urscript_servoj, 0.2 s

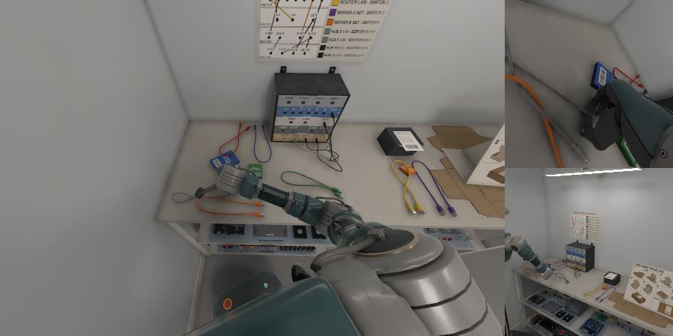R joints 21 28 -46 110 4 -80 44, 499 -74 -3, 2 -11 -99, 100 6 1, 0, tips 17 35 107, 18 57 108, 6 43 74, -10 40 66, -21 39 59. Torso joints 722. Base. Camera 119 -30 633, 53 -21 -82, -37 -93 0
servoj([0.3631, 0.4826, -0.8051, 1.9115, 0.0642, -1.3967, 0.7755])
rq_move(255)
set_thumb([0.017, 0.035, 0.107])
set_index([0.018, 0.057, 0.108])
set_middle([0.006, 0.043, 0.074])
set_ring([-0.010, 0.040, 0.066])
set_little([-0.021, 0.039, 0.059])
set_torso([0.722])
set_base([0.000, 0.000, 0.0000])

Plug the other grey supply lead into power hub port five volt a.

servoj([0.3613, 0.4827, -0.8065, 1.9088, 0.0654, -1.3968, 0.7753])
set_thumb([0.018, 0.041, 0.103])
set_index([0.019, 0.051, 0.104])
set_middle([0.006, 0.043, 0.071])
set_ring([-0.010, 0.040, 0.063])
set_little([-0.020, 0.039, 0.056])
